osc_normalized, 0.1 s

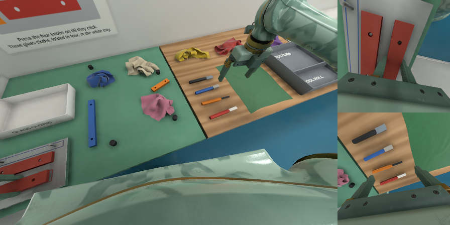R 457 -340 942, 0 0 -100, 0 -100 0, 110. L 205 497 839, 0 -1 -100, -98 -18 0, 38. Base. Head -10 62. Camera 159 -11 1282, 46 -8 -88, -17 -99 0

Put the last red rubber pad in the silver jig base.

[0.000, 0.000, 0.000, 0.000, 0.000, 0.000, -1.00, -0.006, 0.002, -0.014, 0.000, 0.000, 0.000, 0.45, 0.000, 0.000, 0.000, 0.000, 0.000]
